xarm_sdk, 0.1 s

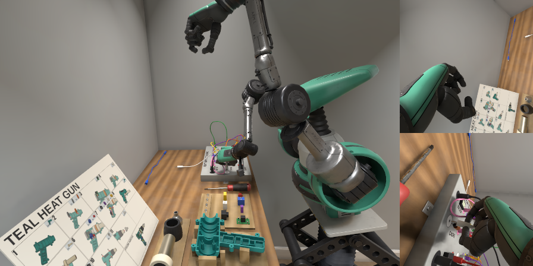R 399 -228 69, -11 -73 -68, 98 -19 5, 1, tips 17 34 106, 19 57 108, 6 44 66, -10 42 59, -21 41 53. L 479 134 568, 34 20 -92, -72 68 -13, 13, tips 17 -27 107, 17 -66 107, 6 -44 75, -10 -40 66, -21 -39 59. Base. Camera 412 848 536, 10 -96 -27, -99 -9 -5
right.set_servo_cartesian([399.2, -228.2, 69.0, 175.5, 47.0, 75.4])
right.set_gripper_position(13)
right.move_thumb(17.3, 34.0, 106.3)
right.move_index(18.8, 56.5, 108.2)
right.move_middle(6.5, 44.4, 65.6)
right.move_ring(-9.9, 42.3, 58.6)
right.move_little(-21.3, 40.6, 53.2)
left.set_servo_cartesian([479.4, 134.2, 568.4, -172.2, 22.1, -130.3])
left.set_gripper_position(112)
left.move_thumb(17.4, -27.3, 106.7)
left.move_index(17.3, -66.4, 107.4)
left.move_middle(6.4, -43.5, 74.5)
left.move_ring(-9.8, -40.0, 66.1)
left.move_little(-21.3, -38.9, 59.4)
base.move(0.0, 0.0, 0.0)

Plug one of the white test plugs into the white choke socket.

right.set_servo_cartesian([398.9, -228.9, 63.7, 175.4, 47.0, 75.4])
right.set_gripper_position(5)
right.move_thumb(18.3, 37.3, 105.1)
right.move_index(19.5, 52.1, 106.1)
right.move_middle(6.5, 44.4, 64.8)
right.move_ring(-10.1, 42.4, 57.8)
right.move_little(-20.9, 40.6, 53.3)
left.set_servo_cartesian([479.4, 134.0, 568.4, -172.2, 22.1, -130.3])
left.set_gripper_position(111)
left.move_thumb(17.4, -26.9, 106.8)
left.move_index(17.3, -66.8, 107.4)
left.move_middle(5.6, -43.3, 74.8)
left.move_ring(-9.8, -40.1, 65.7)
left.move_little(-20.9, -39.1, 59.1)
